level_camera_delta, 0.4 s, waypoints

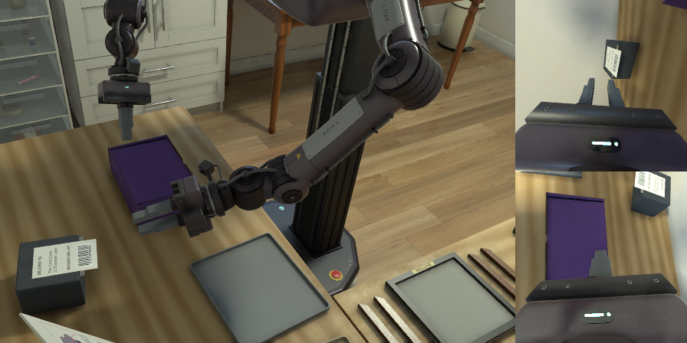R -256 683 955, 10 78 -62, -85 -26 -46, 0. L -167 674 665, -93 25 -26, 24 97 7, 24. Base. Camera 1623, 4 63 78, 100 -7 0

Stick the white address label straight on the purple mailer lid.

R499501500500500500501 L450560495497500508500 B500500500
